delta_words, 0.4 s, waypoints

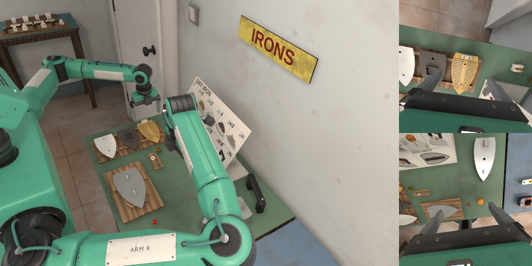R -33 672 609, 0 100 0, 52 0 -85, 110. L -217 841 1062, 0 100 -1, 86 1 51, 110. Base. Camera 936, 3 67 74, 100 -4 0

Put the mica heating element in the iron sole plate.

R right 0 tipaway 0 L right 3 up 2 near 2 tipaway 1 cw 1 B500500500
